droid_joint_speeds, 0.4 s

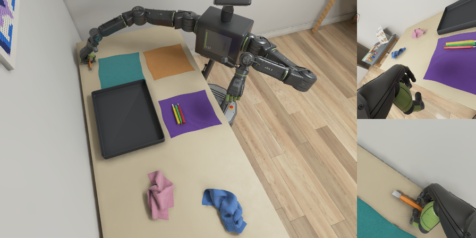R joints 93 73 -107 45 90 -44 19, 479 -736 775, 0 1 -100, 73 -68 0, 4, tips 18 31 106, 19 56 106, 7 44 65, -10 41 59, -21 40 53. L joints 99 64 -78 142 71 -95 83, 368 214 906, 1 -1 -100, -99 -13 -1, 17, tips 17 -24 106, 17 -69 108, 7 -44 74, -10 -40 66, -22 -39 59. Torso joints 260. Base. Camera 1107 337 1835, -45 -26 -85, -51 86 0

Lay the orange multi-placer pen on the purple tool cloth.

[0.07, 0.02, 0.02, 0.04, -0.06, -0.06, 0.02, 0.98, 0.000, 0.000, 0.000, 0.000, 0.000, 0.000, 0.000, 0.003, -0.001, 0.000, 0.004, -0.003, 0.000, 0.000, 0.000, 0.00, 0.01, 0.00, 0.00, 0.00, 0.00, 0.00, 0.82, 0.000, 0.000, 0.000, 0.000, 0.000, 0.000, 0.000, 0.000, 0.000, 0.000, 0.000, 0.000, 0.000, 0.000, 0.000, 0.000, 0.000, 0.000, 0.000]
